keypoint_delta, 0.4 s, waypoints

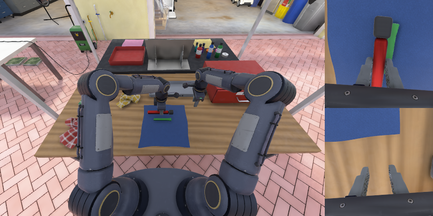R 216 601 520, 0 100 1, 0 -1 100, 35. L -6 629 468, 0 100 0, 1 0 -100, 22. Base. Head 0 52. Camera 693, 0 78 62, 100 0 0

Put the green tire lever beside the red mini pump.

R500500500 L525526500500500506500499497 B500500500
